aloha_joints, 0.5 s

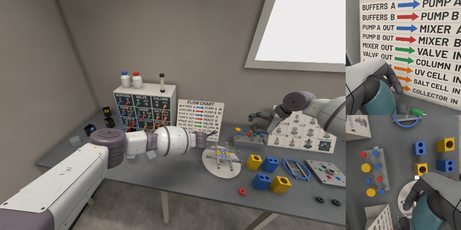R joints 81 78 -74 99 -85 63 -17, 696 -488 1071, 71 52 -48, -42 -23 -88, 6, tips 24 39 134, 26 78 135, 9 54 93. L joints 82 4 -102 72 -158 58 -53, 788 -253 851, 22 -43 -87, -93 -37 -5, 10, tips 24 -37 133, 26 -80 135, 8 -54 92. Torso joints 541. Base. Camera 151 -6 1537, 81 -6 -58, -7 -100 0
[1.438, 0.062, -1.783, 1.255, -2.759, 1.017, -0.918, 0.08, 0.024, -0.037, 0.133, 0.026, -0.080, 0.135, 0.008, -0.054, 0.092, 1.422, 1.370, -1.288, 1.722, -1.481, 1.104, -0.294, 0.05, 0.024, 0.039, 0.134, 0.026, 0.078, 0.135, 0.009, 0.054, 0.093, 0.541, 0.000, 0.000, 0.000]

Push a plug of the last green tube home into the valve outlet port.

[1.409, 0.043, -1.792, 1.208, -2.795, 0.970, -0.908, 0.08, 0.024, -0.037, 0.133, 0.026, -0.080, 0.135, 0.009, -0.054, 0.092, 1.423, 1.375, -1.286, 1.722, -1.485, 1.116, -0.293, 0.06, 0.024, 0.039, 0.134, 0.026, 0.078, 0.135, 0.009, 0.054, 0.093, 0.541, 0.000, 0.000, 0.000]
